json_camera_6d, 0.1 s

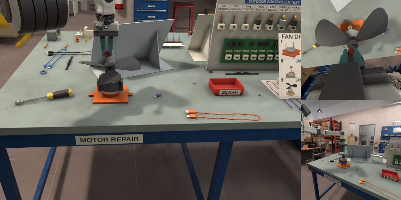R -176 -196 1094, -4 86 51, 99 -2 10, 19. Base. Camera 1479, 4 -86 -51
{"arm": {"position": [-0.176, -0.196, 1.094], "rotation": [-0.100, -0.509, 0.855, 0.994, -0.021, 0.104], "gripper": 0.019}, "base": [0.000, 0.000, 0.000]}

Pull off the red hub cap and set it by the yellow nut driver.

{"arm": {"position": [-0.210, -0.203, 1.072], "rotation": [-0.100, -0.506, 0.857, 0.994, -0.019, 0.105], "gripper": 0.000}, "base": [0.000, 0.000, 0.000]}
